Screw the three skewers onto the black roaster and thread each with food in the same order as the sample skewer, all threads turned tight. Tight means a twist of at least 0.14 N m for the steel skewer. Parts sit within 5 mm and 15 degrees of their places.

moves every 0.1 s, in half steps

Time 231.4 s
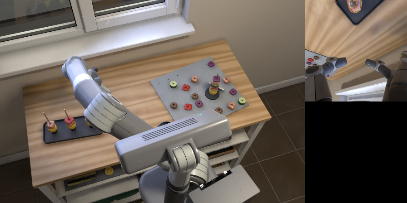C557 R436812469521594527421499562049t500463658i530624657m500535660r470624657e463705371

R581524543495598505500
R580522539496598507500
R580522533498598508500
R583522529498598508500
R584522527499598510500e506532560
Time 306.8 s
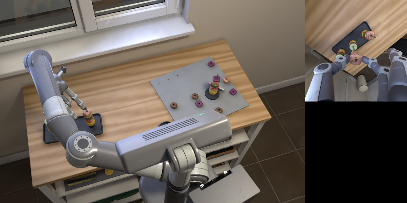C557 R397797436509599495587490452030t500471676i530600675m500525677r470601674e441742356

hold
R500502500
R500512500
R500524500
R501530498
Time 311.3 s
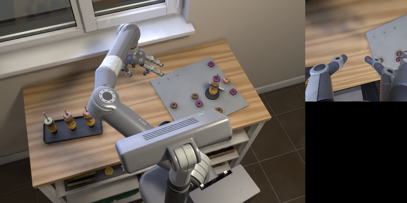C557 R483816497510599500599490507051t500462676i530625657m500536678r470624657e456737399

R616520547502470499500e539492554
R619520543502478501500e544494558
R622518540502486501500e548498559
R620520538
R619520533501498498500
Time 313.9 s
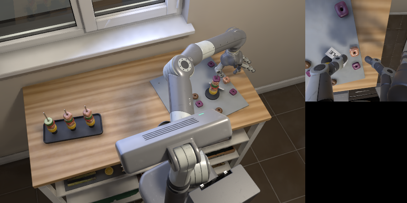C557 R603836513510599502597489522051t500462676i530625657m500536678r470624657e525746445

R502532501
R502546501
R502552499502500501500t500504500m500496500
R501544498t500505500m500495500
R500530500t500505500m500495500
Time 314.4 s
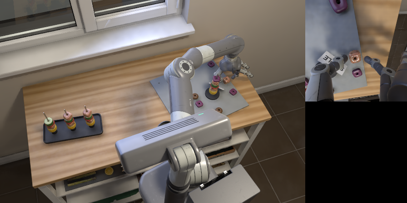C557 R603847513510599502597490522046t500464676i530625657m500533678r470624657e527752446

R500514500t500505500m500495500
Rt500505500m500495500
Rt500505500m500495500
Rt500505500m500495500
Rt500501500m500499500
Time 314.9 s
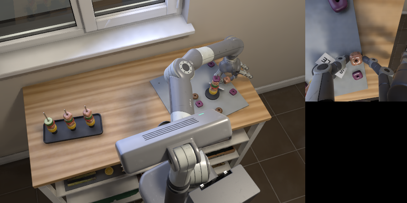C557 R603849513510599502597490522034t500470676i530625657m500528678r470624657e527753446

Rt500503499i500498502m500495498r500498502
R500498500t500506498i500493506m500490497r500493506
R500486500t500507497i500493506m500488496e494498498
R500472500t500507498i500492506r500492506e496492499
R496462499t500508498i500492506m500489497r500492506
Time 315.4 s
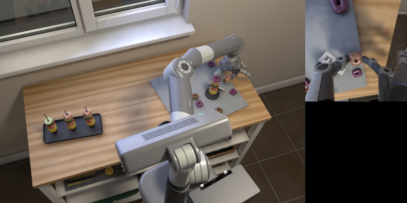C557 R603845513510599503597490522031t500471675i530616664m500526677r470616664e526752446

R490458499i500492506r500492506
R475466501i500492505r500492505
R457476507i500492505r500492505
R431480508i500492505r500492505
R407478507i500492505r500492504
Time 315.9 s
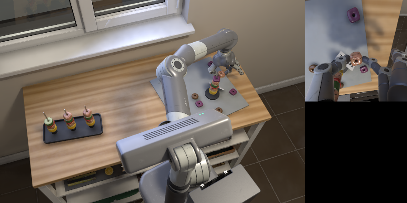C557 R591837514510599503597490522031t500472675i530604672m500526677r470604672e518746444

R387476504t500507498i500492504e419488477
R375476502
R369476499r500495502
R371474495i500497501
R370476491e421488457
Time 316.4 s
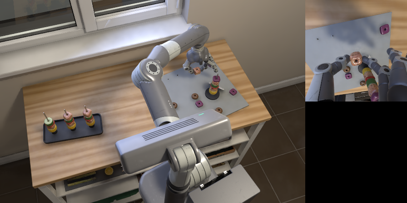C557 R555830514510599503597489522031t500472675i530596676m500526677r470596676e494740435

R371476487e424492454
R372478483e429492451
R373476479
R372476477
R373478473
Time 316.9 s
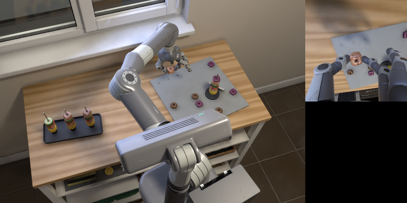C557 R523824510510599503597489522031t500472675i530595676m500526677r470595676e474737420

R374478469e445496443
R376478468e449500444
R375478463e453498443
R376476461e458496443
R377478457e462496442
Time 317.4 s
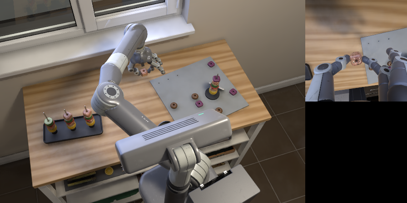C557 R484817499510599503597489522031t500472675i530595676m500526677r470595676e459736403

R380478454498496501500e468496443
R381478450498490499500
R382478448500486500500
R383478444499480502500
R385478443498474501500e482490445
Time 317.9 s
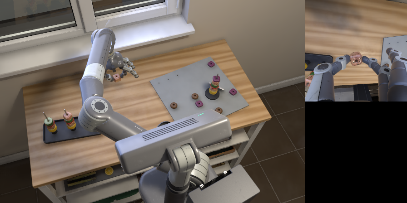C557 R450811485510599504593489535031t500472675i530595676m500526677r470595676e451734386

R386478441498468499500e484494446
R387480437500464500500e487488449
R388478432499462502500e490486447
R391478430499462502500e493488452
R391480428498460499500e495490457
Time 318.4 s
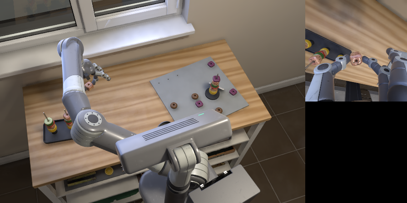C557 R418805467508599507575489565031t500472675i530595676m500526677r470595676e447731371

R394480425498460499500e497492460
R397480422499460502500e496494462
R398480420499462502500
R400480418500466500500
R407482418500468500500
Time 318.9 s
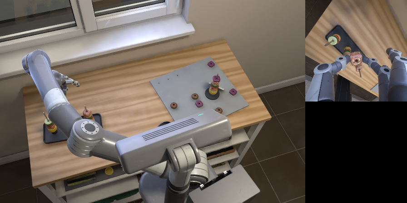C557 R389800445506599510547489588031t500472675i530595676m500526677r470595676e446730361

R418484423499474502500
R431486435499482502500e493512488
R449490453498488501500
R465496469498492501500
R483498487
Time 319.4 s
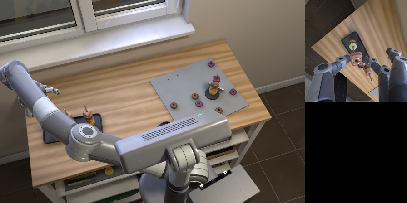C557 R374797431504599510534489594031t500472675i530595676m500526677r470595676e444732358

R497498497
hold
hold
R500512500
R498524499
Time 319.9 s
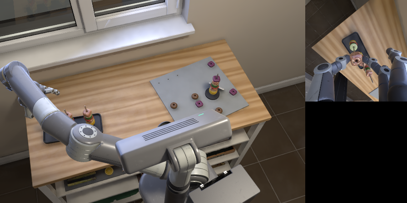C557 R374799431503599510534490594031t500472675i530595676m500526677r470595676e444733358

R499532498
R501532498
R500532500
R500532500
R500532500
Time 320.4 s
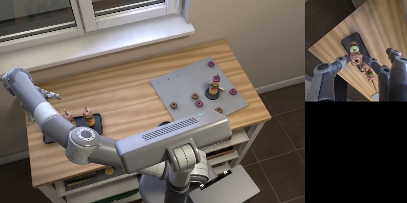C557 R373808431504599509534490593031t500472675i530595676m500526677r470595676e443736357

R502532501
R502542501
R500552500t500505499m500492498e491530489
R498546499t500502499m500497499e492526492
R500534500t500499500m500501500
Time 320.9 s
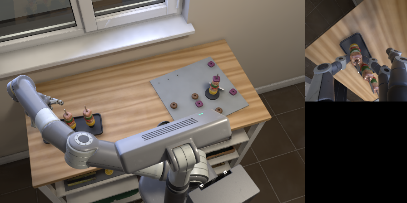C557 R373820431504599509534490594032t500471676i530595676m500527678r470595676e441742355

R502516501t500498500m500502500
Rt500497500m500503500
Rt500496500m500504500
R502500501t500494500i500514493m500506500r500514493
Ri500520489r500520489
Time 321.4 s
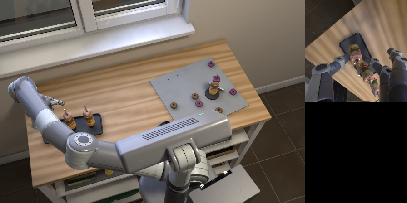C557 R374821431503599510534490593044t500465676i530603673m500533678r470603673e441743355

R500494500i500522486r500520488
R500478500t500498500i500515489r500515489
R502458501i500510492r500510492
R508434502i500506495r500507494
R517416505500504500500
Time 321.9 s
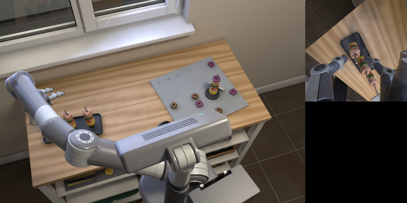C557 R374810431503599510534490593048t500463676i530623658m500535678r470623658e442738355

R539408511498516501500i500502498
R561414519493534502500e519452497
R586432526489558503500r500501499e520458495
R605454531488568505500e519458491
R616476532490552506500e521460485
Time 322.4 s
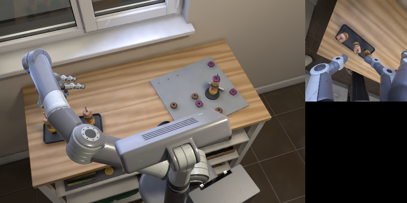C557 R396791437500600502572498570048t500463676i530625657m500535678r470624657e448724353

R619494533495530503500e520464487
R618508533498514499500e517470490
R612516531e515474498
R598520527e512480503
R580520524e507488506
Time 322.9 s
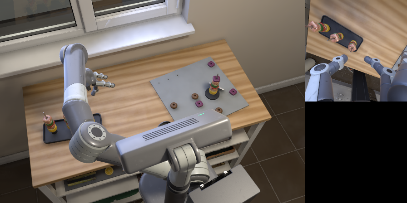C557 R426794445499600500578501563048t500463676i530625657m500535678r470625657e453715350

R556518516
R535514510
R517506505
hold
hold
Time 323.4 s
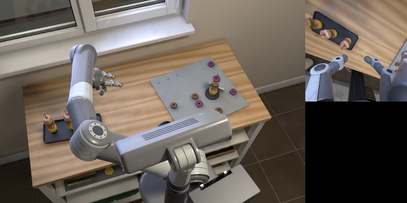C557 R433797447500600500578500563048t500463676i530625657m500535678r470625657e454714351

hold
Rt500499501m500501501
Rt500489504m500511503
Rt500470506m500530505
Rt500457503m500540502
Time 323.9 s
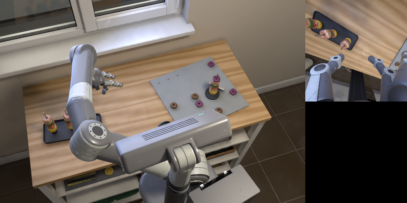C557 R433797447500600500578500563087t500445681i530625657m500555683r470625657e453714351

Rt500459497m500538497
Rt500471494m500528495
Rt500484495
hold
Rt500495498
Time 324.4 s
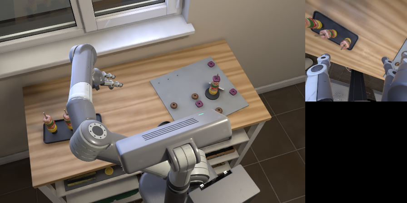C557 R433797447500600500578500563152t500409677i530625657m500590678r470625657e453714351

R506500502t500503499m500495500
R522500504t500510500m500488500
R546498507t500511500
R572496510t500510499m500490499
R593496509t500508499m500490499e519474505
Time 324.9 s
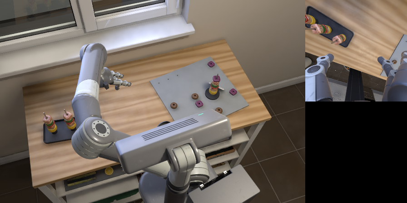C557 R445796449500600500578500563130t500422676i530625657m500575678r470625657e456711351

R611498510t500507499m500489499e523472508
R623498512t500506500m500488500e527466516
R630498511t500507500m500487500e529464523
R629498513t500507500m500487500e531466529
R629500515t500508500m500488500e533470538
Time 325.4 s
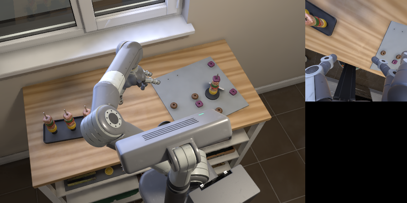C557 R480796451499600500578501563101t500431676i530625657m500556678r470625657e464701356

R628500517t500509500m500487498e533474545
R627502521t500509500m500488493e534476551
R627504521t500510500m500488488e536478558
R628504525t500510500m500491488e538482565
R627506527t500510500m500496493e543488570
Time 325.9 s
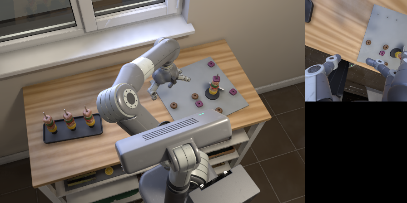C557 R516797457499600500578501563069t500444676i530625657m500537665r470625657e475694372

R626508531t500509498m500497494e546492575
R622510532t500511491e546496579
R619512533t500512487e548504582
R618514537t500511484e545516583
R616518539t500507497i500499501m500497499r500499501e542526587
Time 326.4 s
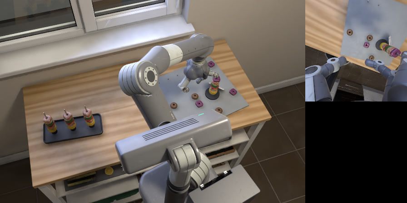C557 R550801466499600500578501563049t500462662i530625657m500534660r470625657e489694394

R613520540t500499501i500501500m500500499r500501500e549528586
R612524544t500500497m500501500e559530585
R611528548t500500499i500499501m500499500r500499501e564536582
R611534550t500498500i500499501m500501500r500499501e569544581
R608540551t500500498e574552579
